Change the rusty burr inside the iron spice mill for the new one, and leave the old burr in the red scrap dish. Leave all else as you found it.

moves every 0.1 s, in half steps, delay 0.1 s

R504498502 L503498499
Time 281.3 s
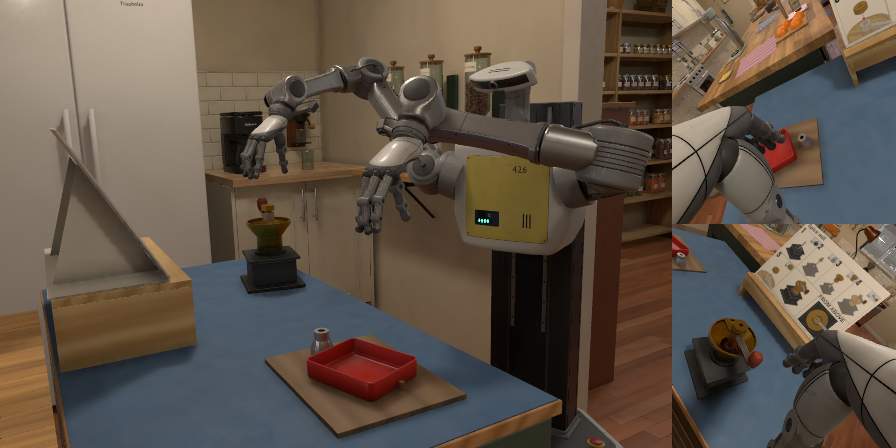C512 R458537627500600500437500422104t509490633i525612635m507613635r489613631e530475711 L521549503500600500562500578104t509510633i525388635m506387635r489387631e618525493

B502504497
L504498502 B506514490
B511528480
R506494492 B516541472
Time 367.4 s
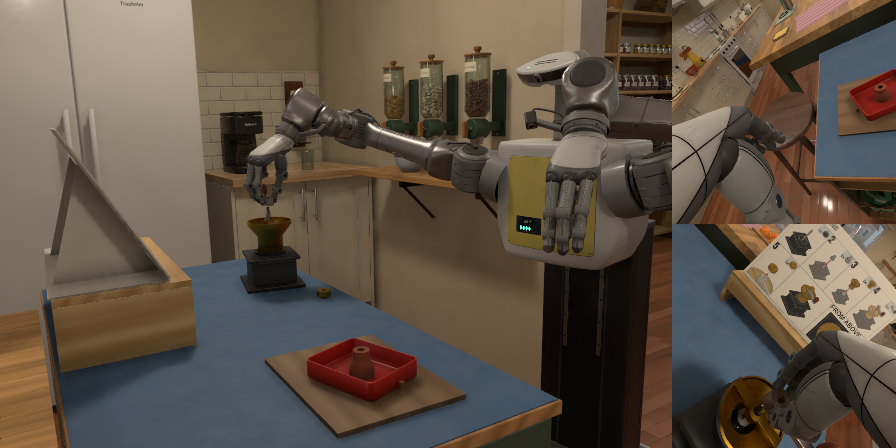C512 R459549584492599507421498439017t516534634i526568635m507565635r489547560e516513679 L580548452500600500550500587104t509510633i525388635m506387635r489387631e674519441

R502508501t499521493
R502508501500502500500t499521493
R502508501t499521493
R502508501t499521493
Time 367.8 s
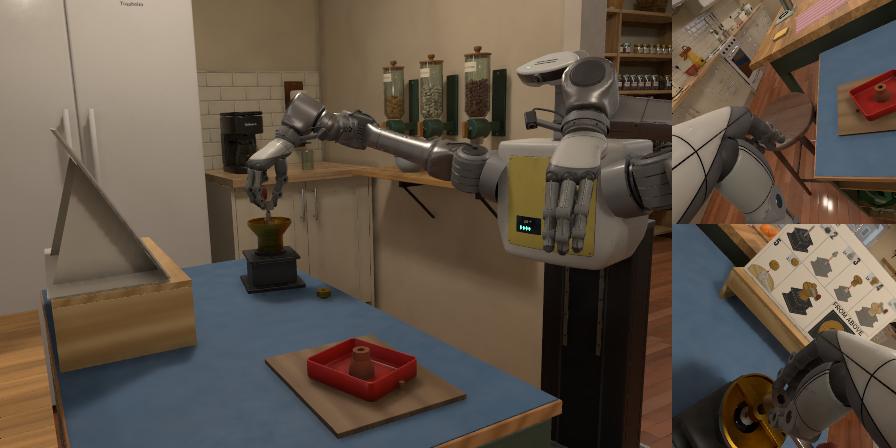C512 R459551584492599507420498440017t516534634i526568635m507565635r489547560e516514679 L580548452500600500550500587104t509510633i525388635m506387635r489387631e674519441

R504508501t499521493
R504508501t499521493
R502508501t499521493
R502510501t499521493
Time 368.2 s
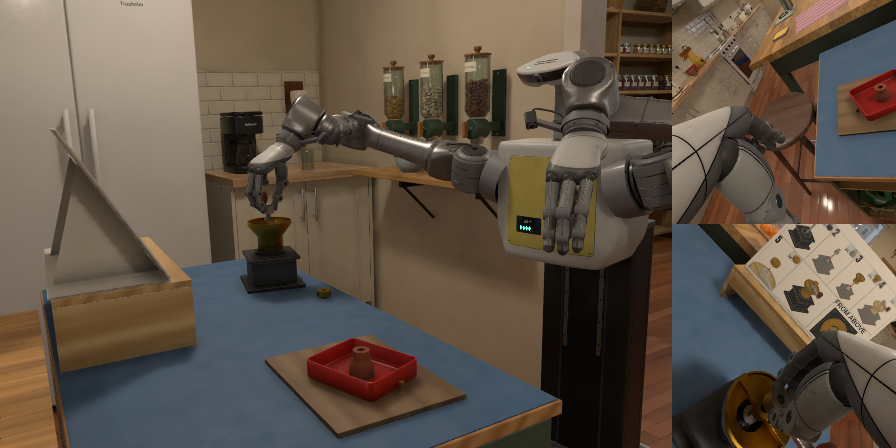C512 R459553584492599507420498440017t516534634i526568635m507565635r489547560e516514680 L580548452500600500550500587104t509510633i525388635m506387635r489387631e674519441

R502508501t499521493
R504508501t499521493
R504508501t499521493
R502508501t499521493i498486495
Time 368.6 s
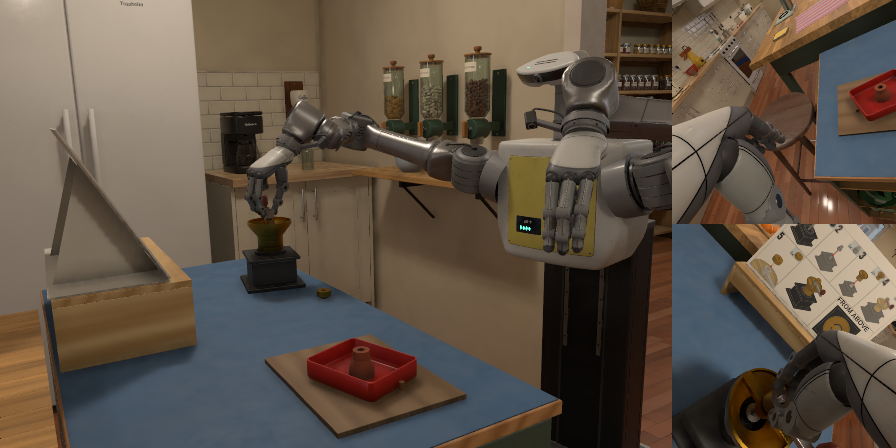C512 R459556584492599507420498440016t516534634i526568635m507565635r489547560e516515680 L580548452500600500550500587104t509510633i525388635m506387635r489387631e674519441

Rt498521493m500494497
Rt498521493
Rt498521493
Rt498521493
Rt499516495i498490497m500495498
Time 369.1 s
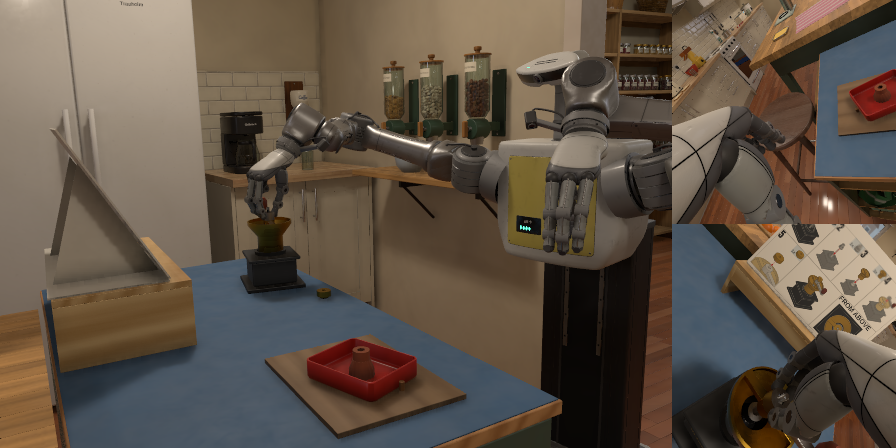C512 R459557584492599507420498440016t516534634i526567635m507565635r489547560e516515680 L580548452500600500550500587104t509510633i525388635m506387635r489387631e674519441

R504498501500498500500t499505499i499496499m500498500
Rt500499500i500501500m500501500
hold
R502496501t500499500
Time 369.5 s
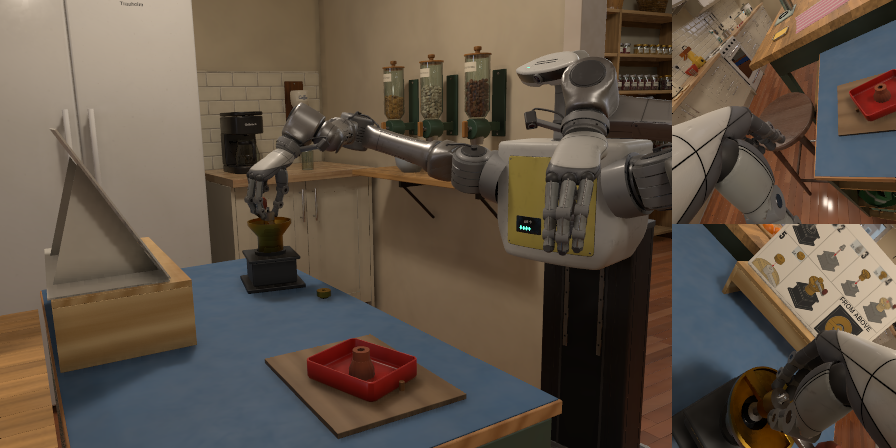C512 R459557584492599507421498439019t516532634i526569636m507566635r489547560e516515680 L580548452500600500550500587104t509510633i525388635m506387635r489387631e674519441

R502484501500502500500i500501500m500501500
R504468499t500497500i500503500m500503500
R510450495t499493500i499507500m500509500r500499503
R517444484500498500500t499493500i499507500m500510500r500499505
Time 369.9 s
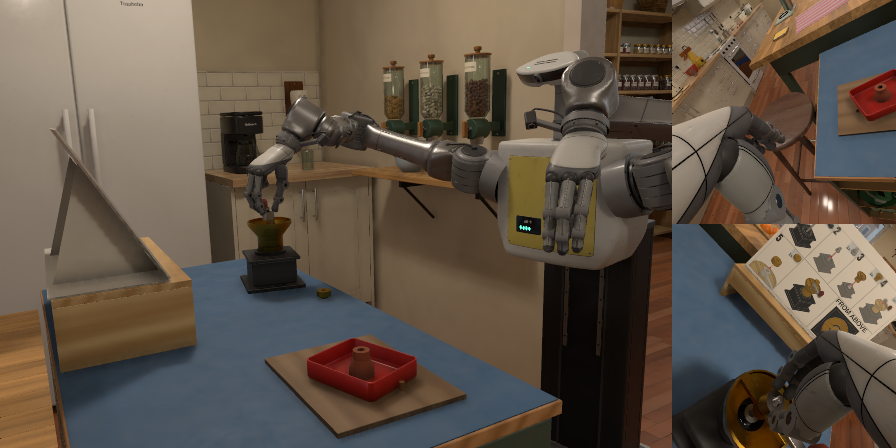C512 R460553584492599507420498440024t515530634i526571636m507569635r489547560e516514680 L580548452500600500550500587104t509510633i525388635m506387635r489387631e674519441

R539466462499498498500m500507500r500499506
R560500439497498497500t500501500i500499500m499500500r500499506
R563536436497498497500t500499500i500501500m500501500r500499505
R557562444497498495500m500501500r500498504
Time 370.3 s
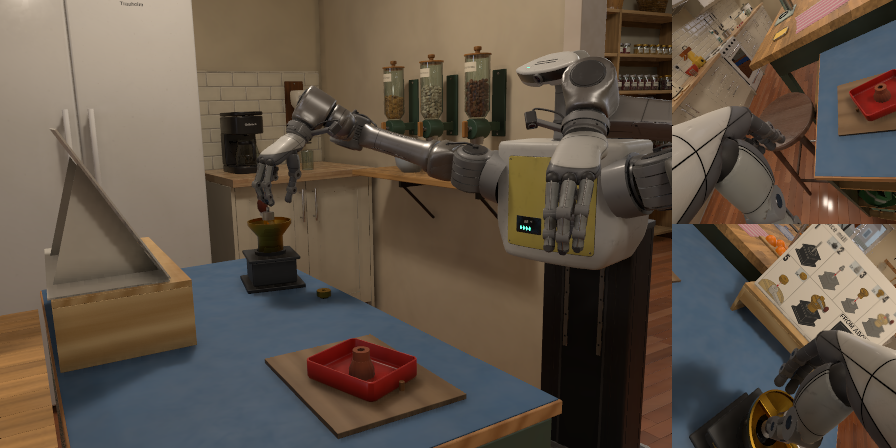C512 R469549575493600505421498439035t514525634i526576636m507576635r489545568e513514675 L580548452500600500550500587104t509510633i525388635m506387635r489387631e674519441

R552578451497496495500r500499503e477524474
R550584452497496495500e475528472
R549584454497498497500
R547584454495498496500
